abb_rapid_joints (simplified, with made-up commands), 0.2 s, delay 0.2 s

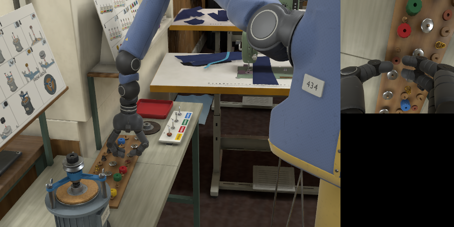R joints 31 114 -82 122 -31 -6 135, 283 -739 42, 13 0 -99, 78 -62 10, 16, tips 0 -20 159, 15 18 161, -15 19 160. Torso joints 746. Base. Camera 1062 538 936, -55 -71 -44, -78 63 -4
MoveAbsJ [31.1,113.6,-82.3,121.5,-31.0,-5.8,135.0], v10, fine, tool0;
g_MoveTo 15.9;
Set_thumb [0.0,-19.7,158.8];
Set_index [15.2,18.3,160.6];
Set_middle [-15.2,19.0,160.2];
Set_torso [746.0];
Set_base [0.0,0.0,0.0];

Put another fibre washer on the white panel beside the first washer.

MoveAbsJ [31.1,113.5,-82.6,121.5,-30.8,-6.0,135.5], v10, fine, tool0;
Set_thumb [0.0,-20.6,159.0];
Set_index [15.2,19.0,160.7];
Set_middle [-15.2,18.7,160.2];
